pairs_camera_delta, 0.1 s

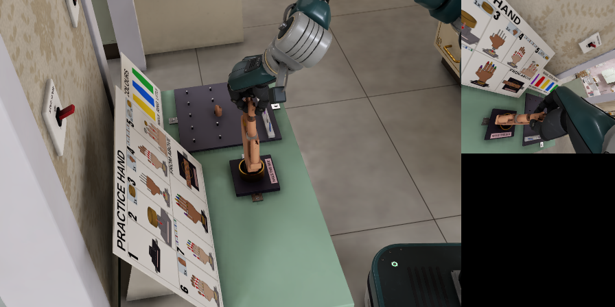R 43 -89 1075, 14 53 83, -94 -19 28, 2, tips 17 35 124, 16 59 125, 7 45 63, -10 43 56, -22 42 51. Base. Camera 905, -6 -72 -69

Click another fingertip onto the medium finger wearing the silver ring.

position x=-2 y=+1 z=+1 rotation rx=+1.0 ry=-0.8 rz=+0.7 grip=-2 thumb thumb_x=+2 thumb_y=+27 thumb_z=-12 index index_x=+5 index_y=-28 index_z=-14 middle middle_x=+0 middle_y=+0 middle_z=+0 ring ring_x=+0 ring_y=+0 ring_z=+0 little little_x=+1 little_y=-1 little_z=+0 | base forward=+0 left=+0 turn_left=+0.0
